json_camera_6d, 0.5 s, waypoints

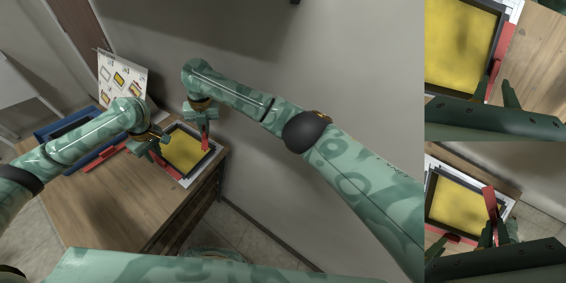R -29 -41 530, 6 60 80, 100 -6 -2, 11. L -217 55 536, -1 64 77, -54 65 -54, 30. Base. Camera 523, 0 -63 -77
{"right": {"position": [-0.029, -0.041, 0.530], "rotation": [-0.034, -0.797, 0.603, 0.998, -0.061, -0.023], "gripper": 0.011}, "left": {"position": [-0.217, 0.055, 0.536], "rotation": [0.841, 0.424, -0.337, -0.541, 0.646, -0.539], "gripper": 0.030}, "base": [0.000, 0.000, 0.000]}

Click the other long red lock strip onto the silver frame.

{"right": {"position": [-0.044, 0.006, 0.526], "rotation": [0.225, -0.804, 0.551, 0.972, 0.148, -0.180], "gripper": 0.000}, "left": {"position": [-0.316, 0.038, 0.549], "rotation": [0.998, -0.053, 0.045, 0.069, 0.772, -0.632], "gripper": 0.030}, "base": [0.000, 0.000, 0.000]}
